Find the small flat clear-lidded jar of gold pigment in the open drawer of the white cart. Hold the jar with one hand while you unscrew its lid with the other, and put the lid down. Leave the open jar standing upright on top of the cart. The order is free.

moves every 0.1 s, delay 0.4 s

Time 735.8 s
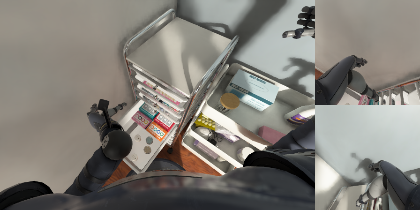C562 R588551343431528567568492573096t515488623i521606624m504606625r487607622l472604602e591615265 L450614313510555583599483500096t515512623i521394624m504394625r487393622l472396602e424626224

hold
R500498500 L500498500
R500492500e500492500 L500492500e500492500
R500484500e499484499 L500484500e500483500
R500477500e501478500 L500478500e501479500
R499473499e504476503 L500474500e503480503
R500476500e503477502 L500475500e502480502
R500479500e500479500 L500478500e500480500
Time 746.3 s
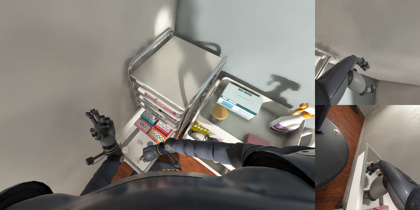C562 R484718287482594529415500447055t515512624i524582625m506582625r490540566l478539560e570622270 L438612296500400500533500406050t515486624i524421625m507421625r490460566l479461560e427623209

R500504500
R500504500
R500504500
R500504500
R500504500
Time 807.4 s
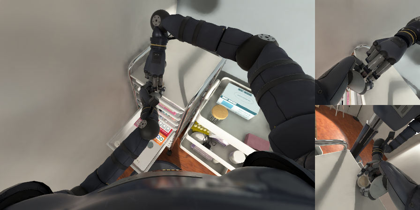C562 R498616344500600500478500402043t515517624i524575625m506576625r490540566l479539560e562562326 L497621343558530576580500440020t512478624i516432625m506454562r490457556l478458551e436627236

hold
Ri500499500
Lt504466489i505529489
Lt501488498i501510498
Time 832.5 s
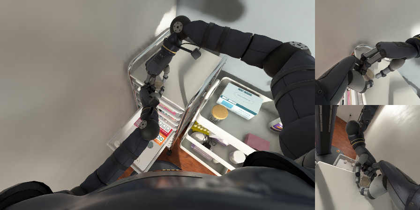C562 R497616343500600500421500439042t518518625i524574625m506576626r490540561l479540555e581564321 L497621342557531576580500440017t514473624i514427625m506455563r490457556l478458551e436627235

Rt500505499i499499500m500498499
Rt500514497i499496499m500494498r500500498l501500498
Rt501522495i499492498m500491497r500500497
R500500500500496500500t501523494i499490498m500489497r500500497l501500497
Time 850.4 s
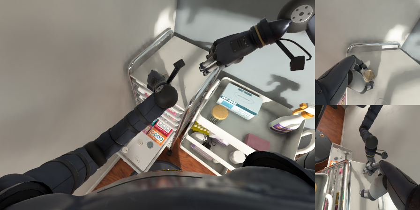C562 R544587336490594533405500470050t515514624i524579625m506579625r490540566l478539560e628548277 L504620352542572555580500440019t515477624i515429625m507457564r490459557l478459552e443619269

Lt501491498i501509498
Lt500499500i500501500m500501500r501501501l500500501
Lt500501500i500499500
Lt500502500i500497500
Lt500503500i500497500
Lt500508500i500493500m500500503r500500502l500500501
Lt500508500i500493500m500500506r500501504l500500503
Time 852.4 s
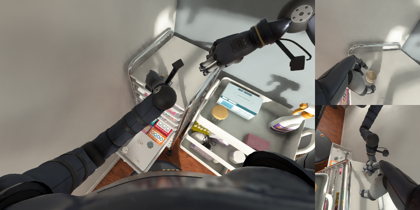C562 R544587336490594533405500470050t515514624i524579625m506579625r490540566l478539560e628548277 L502617349542572555580500440035t515488624i515419625m507457574r490460566l479461559e441619269

L475489468
L476490470e487507480
L481493476e494507478
L488495483
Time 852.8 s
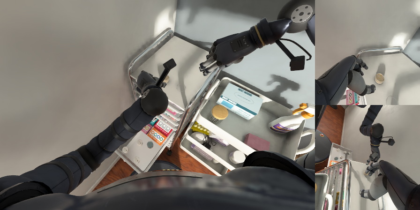C562 R544587336490594533405500470050t515514624i524579625m506579625r490540566l478539560e628548277 L494608340542572555580500440035t515488624i515419625m506457574r490460566l479461560e437620265

L493497491
L497499497
hold
hold
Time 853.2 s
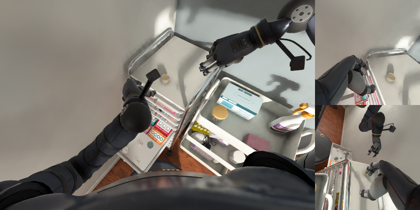C562 R545587336490594533405500470050t515514624i524579625m506579625r490540566l478539560e629548277 L485604328542572555580500440035t515488624i515419625m507457574r490460566l479461560e431623257

hold
hold
hold
hold
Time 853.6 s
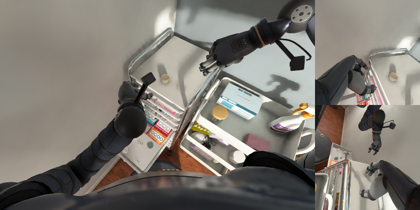C562 R544587336490594533405500470050t515514624i524579625m506579625r490540566l478539560e628548277 L482603324542572555580500440035t515488624i515419625m506457574r490460566l479461560e430624255

hold
hold
hold
hold
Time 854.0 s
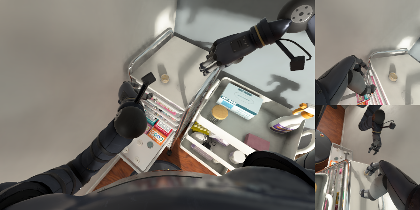C562 R544587336490594533405500470050t515514624i524579625m506579625r490540566l478539560e628548277 L482603324542572555580500440035t515488624i515419625m506457574r490460566l479461560e430624255

hold
hold
hold
hold
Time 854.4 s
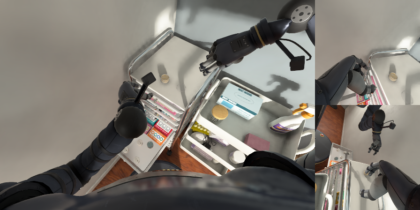C562 R544587336490594533405500470050t515514624i524579625m506579625r490540566l478539560e628548277 L482603324542572555580500440035t515488624i515419625m506457574r490460566l479461560e430624255

done
